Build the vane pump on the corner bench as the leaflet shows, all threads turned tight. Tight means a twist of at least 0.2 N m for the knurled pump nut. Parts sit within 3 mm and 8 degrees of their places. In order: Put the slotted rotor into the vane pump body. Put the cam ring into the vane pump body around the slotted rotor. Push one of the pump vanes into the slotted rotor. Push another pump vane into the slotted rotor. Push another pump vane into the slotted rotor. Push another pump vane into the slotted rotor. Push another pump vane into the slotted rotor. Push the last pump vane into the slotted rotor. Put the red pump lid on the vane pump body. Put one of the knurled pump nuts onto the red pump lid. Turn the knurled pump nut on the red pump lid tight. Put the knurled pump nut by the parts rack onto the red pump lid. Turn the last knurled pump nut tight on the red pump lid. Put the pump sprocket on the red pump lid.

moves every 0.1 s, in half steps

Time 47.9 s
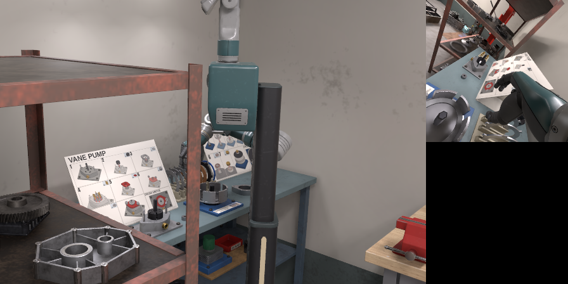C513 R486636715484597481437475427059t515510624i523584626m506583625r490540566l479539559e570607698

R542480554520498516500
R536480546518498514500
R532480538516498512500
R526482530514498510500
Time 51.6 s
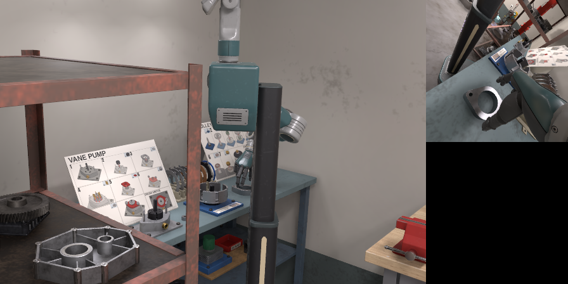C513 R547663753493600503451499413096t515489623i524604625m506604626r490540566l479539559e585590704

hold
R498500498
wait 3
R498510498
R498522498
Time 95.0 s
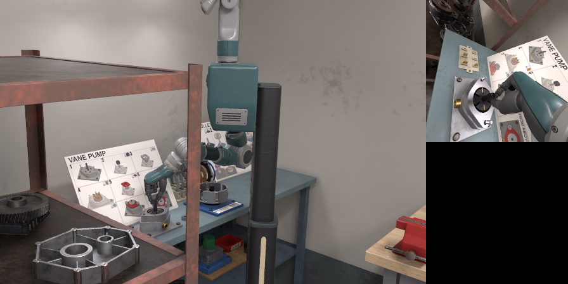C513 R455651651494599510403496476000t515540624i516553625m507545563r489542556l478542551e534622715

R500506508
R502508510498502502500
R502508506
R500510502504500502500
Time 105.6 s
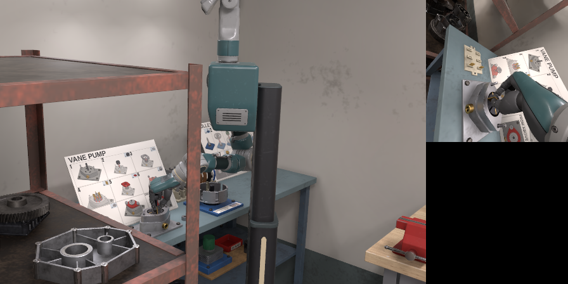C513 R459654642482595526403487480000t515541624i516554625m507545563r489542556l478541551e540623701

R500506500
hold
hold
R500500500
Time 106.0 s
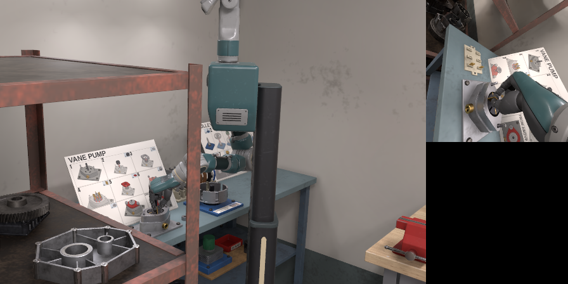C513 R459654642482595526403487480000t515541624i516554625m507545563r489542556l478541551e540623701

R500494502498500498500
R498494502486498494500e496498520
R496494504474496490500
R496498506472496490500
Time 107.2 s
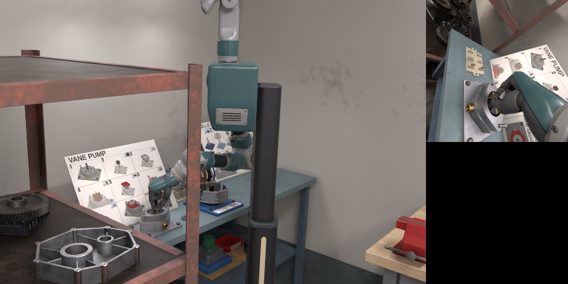C513 R459654643484597520403489477000t515540624i516553625m507545563r489542556l478541551e540622706

R502504494516500504500
R502502494510500502500
R500502496504500502500
hold
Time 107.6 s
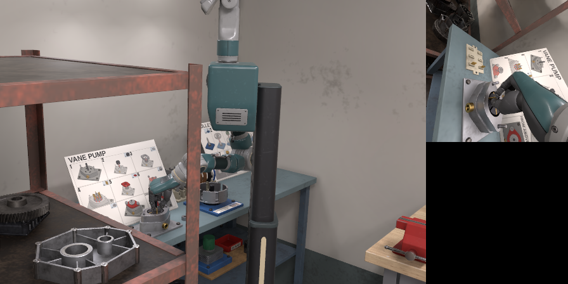C513 R459655642483595526403489477000t515540624i516553625m507545563r489542556l478541551e539623703

hold
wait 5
R500504496506500502500
R500506494510500504500t502508497i501493497r500501500
R502506492514500504500t501503499i501497499r500501500e492504490
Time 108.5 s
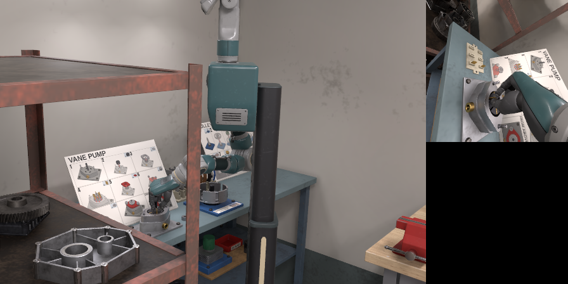C513 R459655642481594529404488476000t515540624i516554625m507545563r490542556l478541551e539623702

R502504494514500504500t500499500i500501500r500499500
R500504496t500498500i500501500r500499500
R500504498t500497500i499501500
Rt501497500i500502499
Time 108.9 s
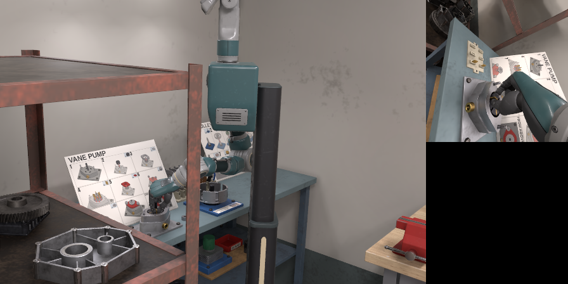C513 R459656642480592535404488476000t515540624i516556625m507545563r490542556l478541551e538624700

R500500500t501493501i499505500m500500502r500500501l500499501
R500490500t501491501i499507500r500498503l501498503
R498476496500498500500t500490501i499505501m500499507r500499506l501498505
R486460484500490500500t500495500i500502500m500499504r500499504
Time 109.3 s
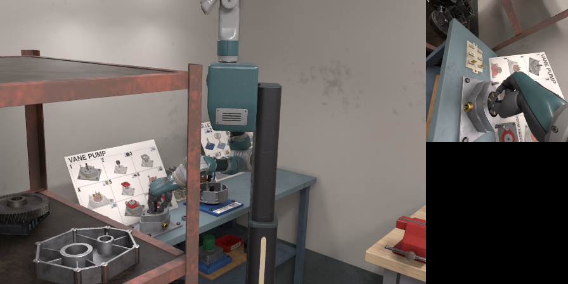C513 R459654642480592535404488475005t515533624i515561625m507545565r490541558l478540553e538624700

R468454470500480498500t499500500m499499507r500500503
R446474452500470496500t500502500m499500505r500500502l500500502
R427504443500466494500m499500505r500500502
R425532445500464494500r500500502l500500502
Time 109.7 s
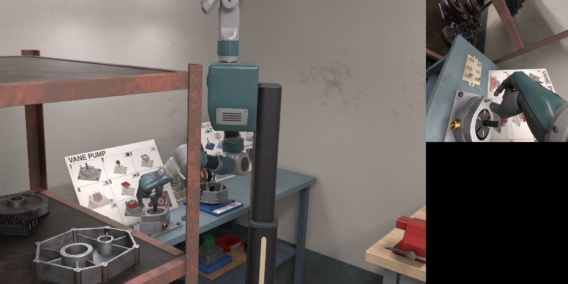C513 R450648635476592531409490460007t515531624i516562625m506543572r490540562l478539557e527626696

R434548453498466496500r500500502
R446554462498468496500r500500502l501500502
R458552472498474496500r500500502
R468542480498480498500
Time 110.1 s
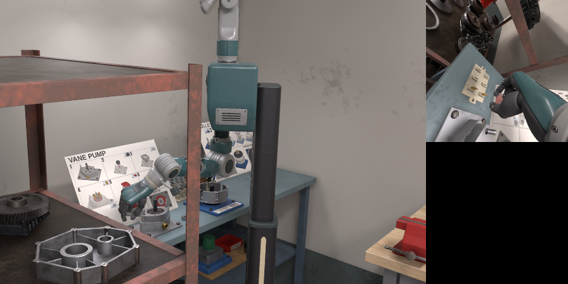C513 R436659625473593524422493438006t515532624i516562625m506544574r490540565l479539559e513627697

R476534484498484498500
R486522488498488500500
R492512492
R498506496500498500500
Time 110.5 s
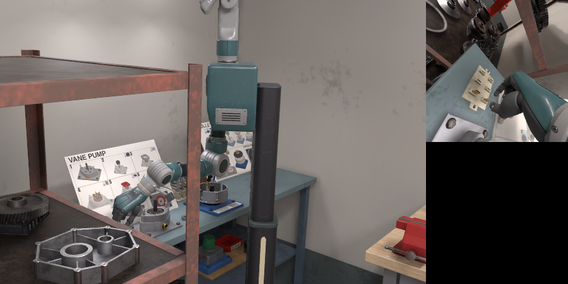C513 R432664622471594520427493432006t515532624i516562625m506544574r490540566l479539559e509627698

hold
hold
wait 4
R504498498e494500506
Re496500506
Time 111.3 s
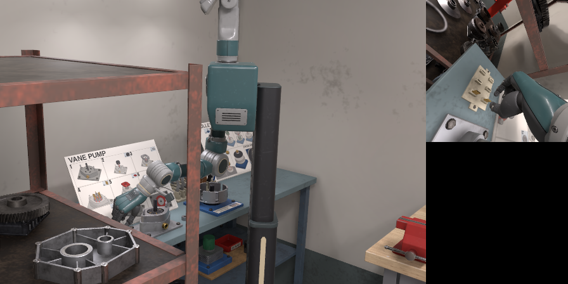C513 R432664622472594520428493431006t515532624i516562625m506544574r490540566l479539559e508627698

hold
hold
hold
R502508498
R502514500
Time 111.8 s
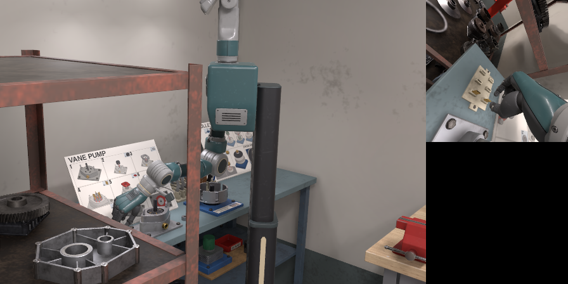C513 R432664622472594520428493431006t515532624i516562625m506544574r490540566l479539559e508627699

R502518500
R502520500t500503500i500499500
R502516498t500505500i500497500
R502508498
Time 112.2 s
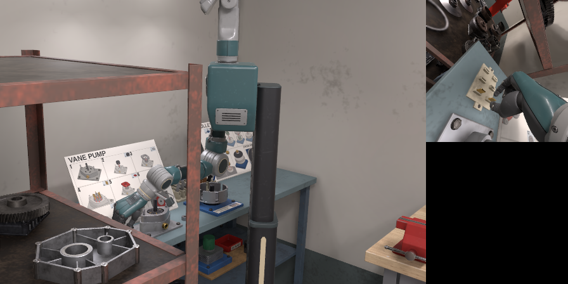C513 R432668622472594520428493431004t515534624i516561625m506544574r490540566l479539559e508627699

R502502498t500504500i500496500
R502502498t500504500i500496500
Rt500504500i500496500
Rt500504500i500496500
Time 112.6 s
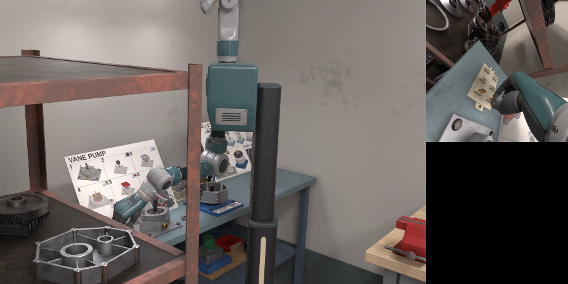C513 R432669622472594520428493431000t515539624i516556625m506544574r490540566l479539559e508627698

Rt500505500i501496500
Rt500499500i501496500
Rt500504499i500497499
Rt501509497i501493497m500500498r500500498l500500498
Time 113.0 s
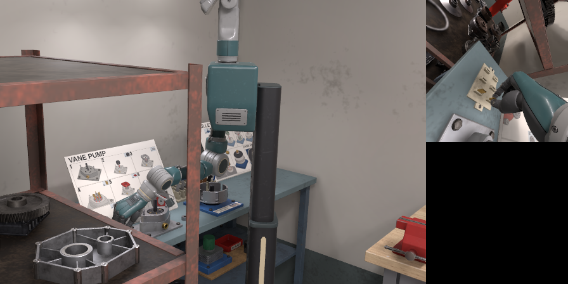C513 R432669622472594520428493431000t515539625i517555626m506544574r490540566l479539559e508627698

Rt502514495i502490496m501500497r500500497
Ri502490496l501500497
R502498498i502489496m500500497r500500497
R502488498t501512496m500500497r500500497l501501497
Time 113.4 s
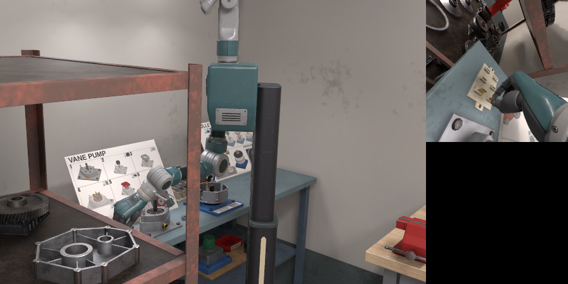C513 R432669622472594520428493431000t515541624i517554625m507544571r490540563l479539557e509627698

R502474498500498500500m500500497
R506456506498492498500m500500497r500500497l500500498
R512440514498486494500m500500497l500500498
R520424528496478490500m500500497r500501497l500500498
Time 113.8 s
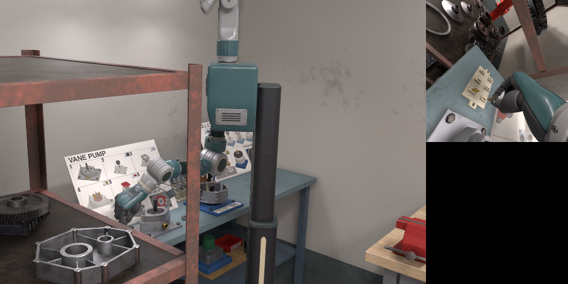C513 R433660624472594518431493428000t515541624i517554626m506544567r490540559l479540554e507626702

R528414538496470486500
R538420554494468486500t502511496m500500497r500501498l500501498
R549434564494466484500
R553462570494468484500
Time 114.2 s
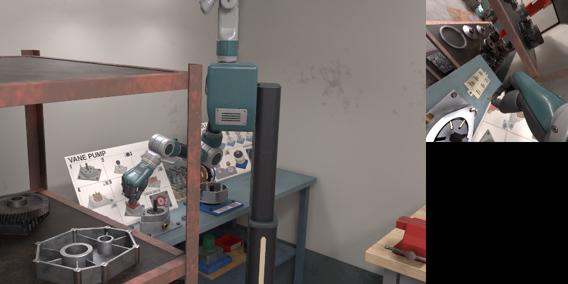C513 R439646632477597509446495416000t515541624i517554626m506544564r490541557l479540552e502621719

R551488570494470486500m500501499r499501499l500501499
R543514560496476488500
R532528546496480488500
R520534528496484490500
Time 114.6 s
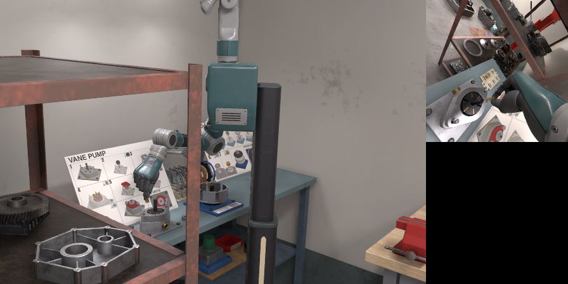C513 R450646646486599501465496406000t515541624i517554626m506545563r490542556l478542551e505612738

R512534516498490494500
R506526506
R504514500500498498500
R502506498
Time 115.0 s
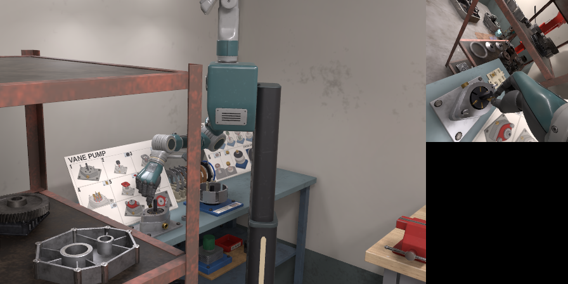C513 R451651648489599499470495405000t515541624i517554626m506545563r490542556l478542551e506610741

hold
hold
hold
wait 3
R502502498492500502500
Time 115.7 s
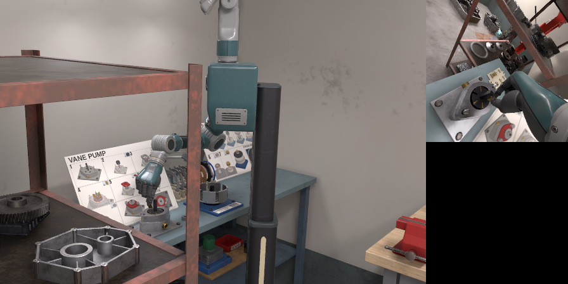C513 R451651648489599499470496405000t515541624i517554626m506545563r490542556l478542551e506610741

R502504500486502502500
R502506504482504500500
R502506504482502500500
R502508502488502504500
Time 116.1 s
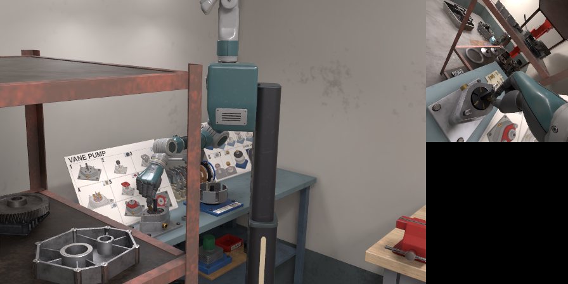C513 R451652649488598486469483407000t515541624i517554626m506545563r490542556l478542551e509608745

R502508498496500506500t503511496r500501500
R502506496502500512500
R502504496504500518500
R506502496504500520500
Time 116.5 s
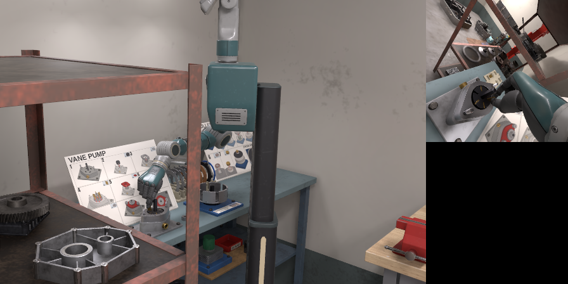C513 R451654649479597487470481406000t516541624i517554625m506545563r490543556l478542551e512608745

R508502496504500520500
R508504496504500520500
R508504496502500516500
R506502498502500510500
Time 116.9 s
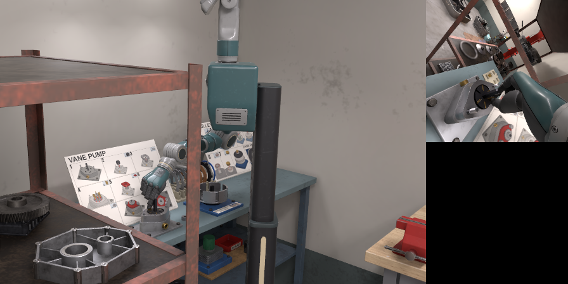C513 R452654649468594489472480406000t516541624i517554625m506545563r490543556l478542551e518609744

R502500498
hold
hold
hold
hold
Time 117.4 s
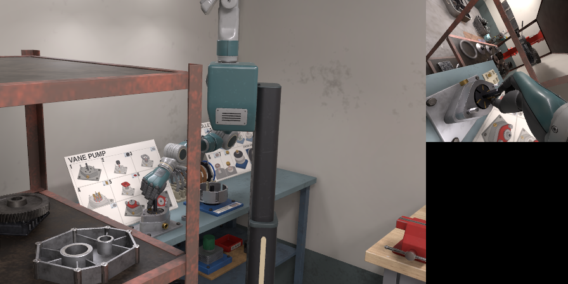C513 R452654649466594490472480406000t516541624i517554625m506545563r490543556l478542551e519609744

R502502498500500498500
R502504498500500496500
R502506498500500496500
R502506498498500496500t502509497i501491497
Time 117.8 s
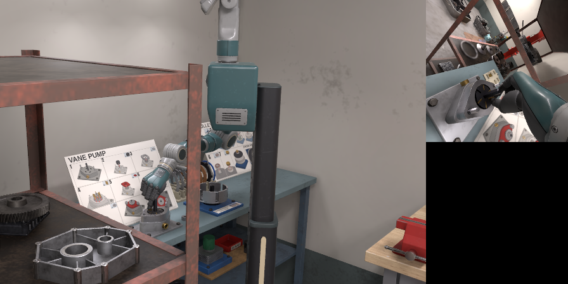C513 R452655649468594490472480406000t516541624i517554625m506545563r490543556l478542551e518609744

R502504498498500496500t501503499i500497499
R502504498500500496500t500499500i500501500
Rt500498500i500501500
Rt500497500i500501500
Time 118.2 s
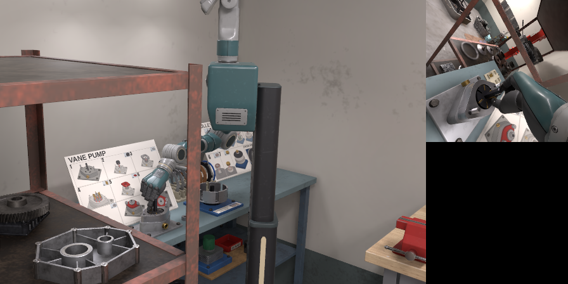C513 R452656649470595489472480406000t515541624i517556626m506545563r490543556l478542551e518609744

Rt501496500i500502499
R502500498t501492500i500505499m500500502r500499501l500499501
R502488498t501489501i499507500r500499504l501497503
R500474494500502500500t500489501i498505500m500499507l500499504
